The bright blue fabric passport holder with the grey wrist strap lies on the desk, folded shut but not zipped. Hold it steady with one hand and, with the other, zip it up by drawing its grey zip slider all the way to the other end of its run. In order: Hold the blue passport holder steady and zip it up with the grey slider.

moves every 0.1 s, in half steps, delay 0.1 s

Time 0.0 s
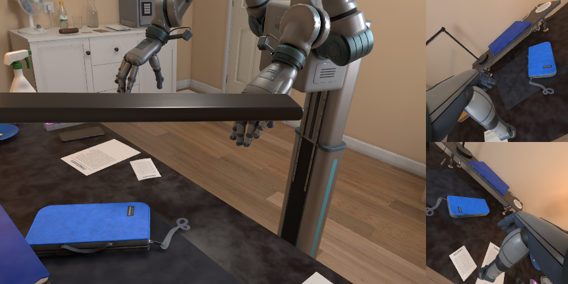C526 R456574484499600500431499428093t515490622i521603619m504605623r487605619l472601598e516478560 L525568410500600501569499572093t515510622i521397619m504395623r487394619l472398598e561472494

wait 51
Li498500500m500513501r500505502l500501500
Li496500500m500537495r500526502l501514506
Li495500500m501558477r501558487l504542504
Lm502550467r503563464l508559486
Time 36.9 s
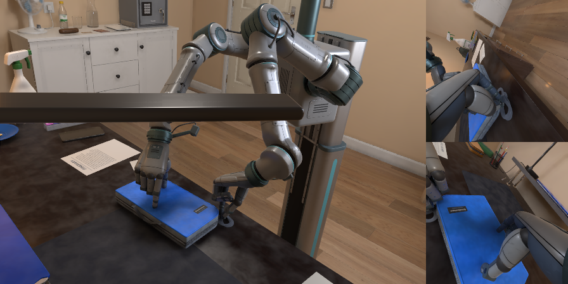C526 R472629436500600500485500401049t515498621i516586622m507536586r492532579l482532570e501548535 L516637432473592471572500431000t516457623i517445621m507466572r492472564l483469557e533528478

L489498513502470500500e515474515
Rt505504500 L488500511500472500500e515474515
L486498511500472500500e517476513
L486498511500472500500e517476513
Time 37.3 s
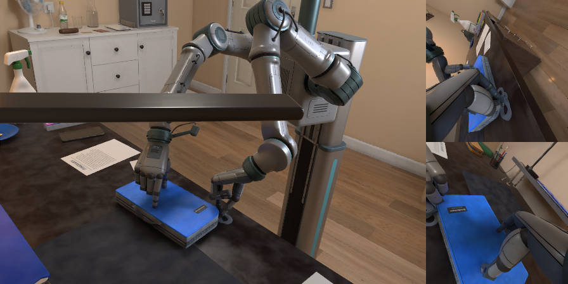C526 R472629436500600500485500401048t515498622i515585622m507536586r492532579l482532570e501548535 L514637434480592466586500449000t516457623i517445621m507466572r492472564l483469557e536523481

L484498511500472500500e517478511
L479500515500478500500e517478511
L471500523500484500500e517480511
L461498530500492500500e516482509
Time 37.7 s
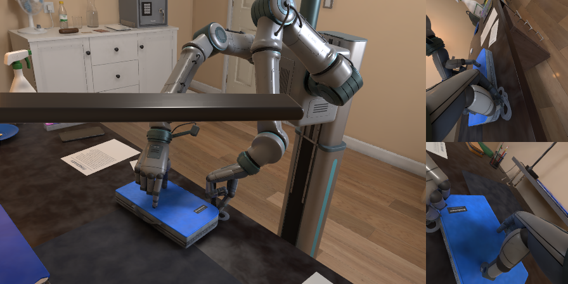C526 R472629436499600500485500401047t516499621i515585622m507536586r492532579l482532570e501548535 L511637437487592463594500466000t516457623i517445621m507466571r492472564l483469557e539518483

L455498534e514484505
L457498534e514486499
L463498532e514486493
Ri501495501 L469500525e512490493
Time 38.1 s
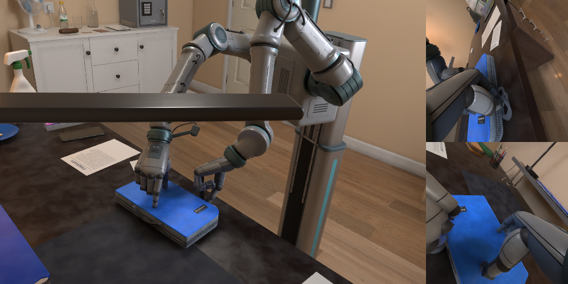C526 R472629436500600500485500401046t517499621i515585622m507536586r492532579l482532570e502548535 L503637444488592462595499468000t516457623i517445621m507466571r492472564l483469557e542515484

L473498521e508494496
L479498517e506494496
Ri500496500 L483500513e506494494
Ri500497500 L488498509
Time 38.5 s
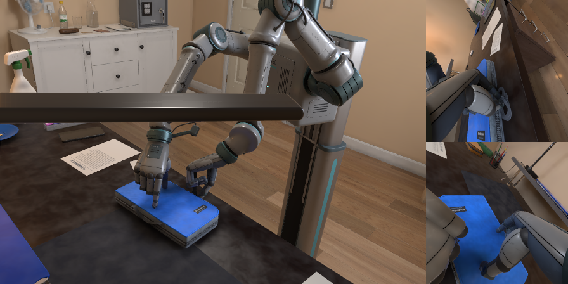C526 R472629436499600500485500401046t518499621i516584623m507536586r492532579l482532570e502548535 L498637449488592462595499468000t515457623i517445621m507466571r492472564l483469557e543514483

L494498502
Ri500498500
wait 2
Ri500498500
hold
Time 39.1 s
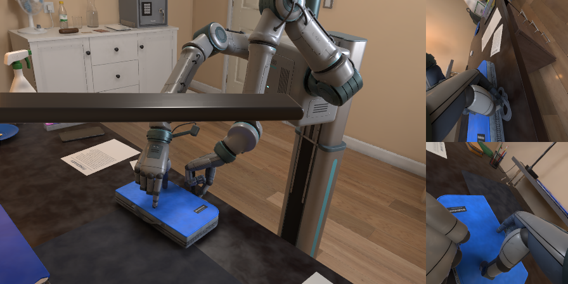C526 R472629436499600500485500401046t518499621i516585622m507536586r492532579l482532570e502548535 L498637449488592462595500468000t515457623i517445621m507466571r492472564l483469557e544514483

Ri500499500
hold
hold
hold
Ri500498500
hold
Rt502503500
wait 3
Rt502503501i500497501
hold
Ri500497500
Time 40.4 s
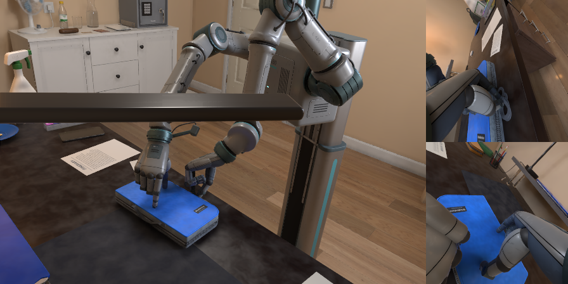C526 R472629436499600500485500401046t518500622i516585623m507536586r492532579l482532570e502548535 L498637449488592462595500468000t515457623i517445621m507466571r492472564l483469557e544514483

Rt502503500
Ri500499500
Ri500499500
Ri500499500
Ri500499500
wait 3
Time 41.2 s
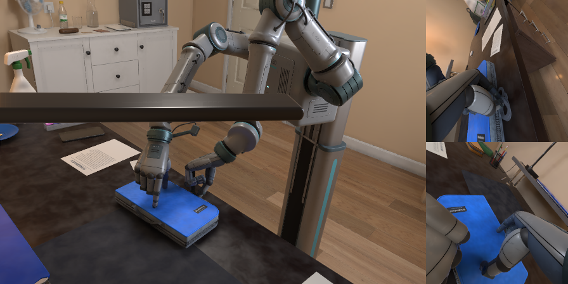C526 R472629436499600500485500401046t518500622i516585622m507536586r492532579l482532570e502548535 L498637449488592462595500468000t515457623i517445621m507466571r492472564l483469557e544514483

hold
hold
Ri500499500
hold
Ri500499500
Ri500499500
Ri500499500
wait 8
Ri500498500
hold
hold
hold
Ri500497500
hold
hold
Ri500496501
Ri500495501
hold
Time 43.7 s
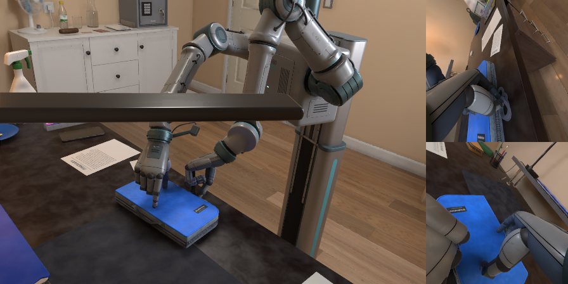C526 R472629436499600500485500401046t517500622i516585622m507536586r492532579l482532570e502548534 L498637449488592463595500468000t515457623i517445621m507466571r492472564l483469557e544514483

hold
Ri500496500
Ri500497500
hold
Ri500498500
hold
hold
hold
hold
hold
hold
hold
Ri500498500
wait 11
Ri500497500
hold
hold
hold
Ri500496501
hold
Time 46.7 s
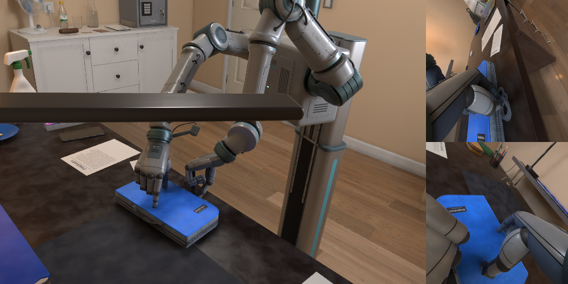C526 R472629436499600500485500401046t517500622i516585622m507536586r492532579l482532570e502548535 L498637449488592463595500468000t515457623i517445621m507466571r492472564l483469557e544514483

hold
hold
Ri499497500
Ri499498500
Rt502503501i499499500
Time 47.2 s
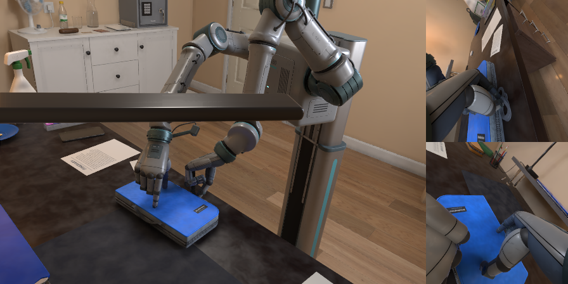C526 R472629436499600500485500401046t517500622i516585623m507536586r492532579l482532570e502548535 L498637449488592463595500468000t515457623i517445621m507466571r492472564l483469557e544514483

Ri499500500
Ri499501499
Ri500502499
Ri500503499
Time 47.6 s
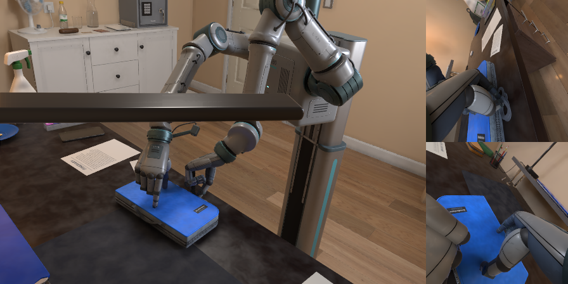C526 R472629436500600500485500401046t517500622i515584622m507536586r492532579l482532570e502548535 L498637449488592463595500468000t515457623i517445621m507466571r492472564l483469557e544514483

Ri500503500
hold
Ri500502500
Rt502503500
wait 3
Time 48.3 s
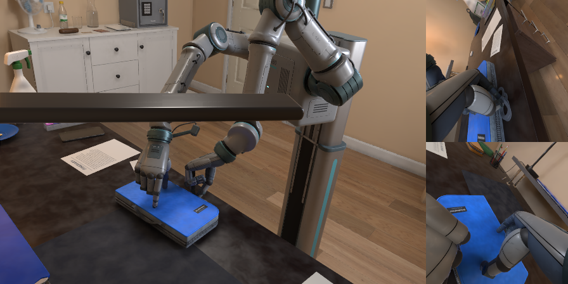C526 R472629436499600500485500401046t517500622i516585622m507536586r492532579l482532570e502548534 L498637449488592462595500468000t516457623i517445621m507466571r492472564l483469557e544514483

hold
hold
Rt502502500i500501500
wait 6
Rt502501500
hold
hold
Ri501500500
hold
hold
hold
hold
hold
Ri500499500
hold
hold
hold
Rt501501501
Ri499498501
hold
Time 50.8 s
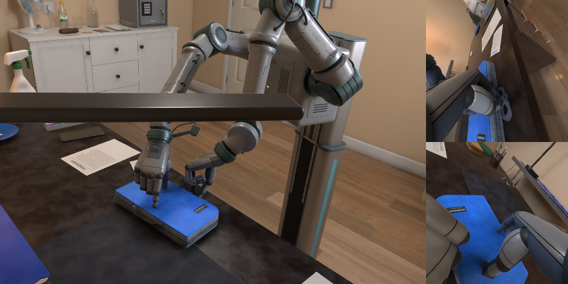C526 R472629436499600500485500401046t517500622i516585622m507536586r492532579l482532570e502548534 L498637449488592462595500468000t516457623i517445621m507466571r492472564l483469557e544514483

Ri500498500
Ri500500499
Ri500502499
Rt502502500i500503499
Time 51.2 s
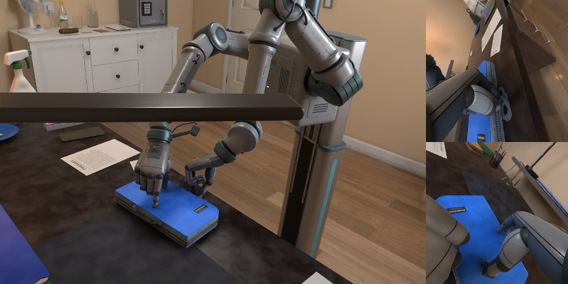C526 R472629436500600500485500401046t517499622i515584622m507537586r492532579l482532570e502548534 L498637449488592463595500468000t516457623i517445621m507466571r492472564l483469557e544514483

hold
Ri500502500
Ri500501500
Ri500500501
Ri500499500
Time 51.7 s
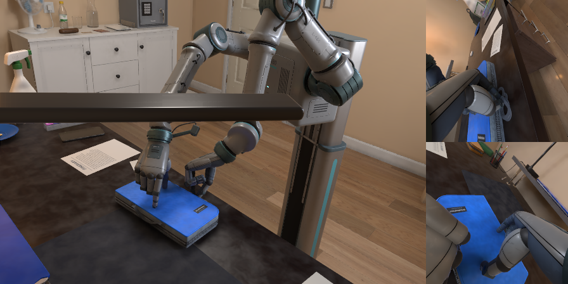C526 R472629436500600501485500401046t517500622i516585622m507537586r492532579l482532570e502548534 L498637449488592462595500468000t516457623i517445621m507466571r492472564l483469557e544514483

hold
hold
hold
Rt502501500i501498500
Ri501498501
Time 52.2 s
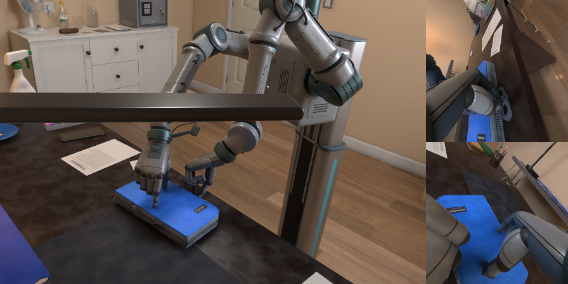C526 R472629436499600501485500401046t517500622i516585622m507537586r492532579l482532570e502548534 L498637449488592463595500468000t516457623i517445621m507466571r492472564l483469557e544514483

Ri501497501
hold
Ri500497500
hold
hold
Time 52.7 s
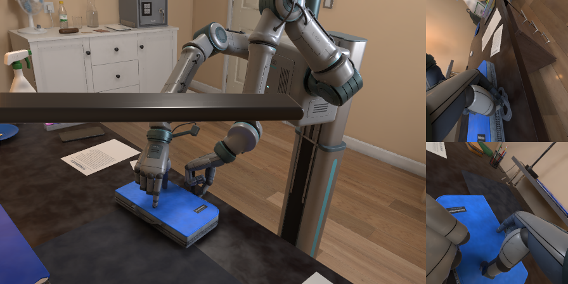C526 R472629436499600500485500401046t517500622i516585622m507537586r492532579l482532570e502548534 L498637449488592462595500468000t516457623i517445621m507466571r492472564l483469557e544514483

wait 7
Ri500497500
hold
Ri500496501
hold
hold
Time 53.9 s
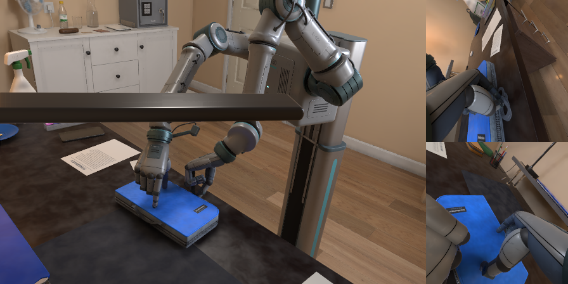C526 R472629436499600500485500401046t517499622i516584622m507537586r492532579l482532570e502548534 L498637449488592462595500468000t516457623i517445621m507466571r492472564l483469557e544514483

Ri500497500
Ri500498500
Ri500500499
Rt502502501
Ri500501500
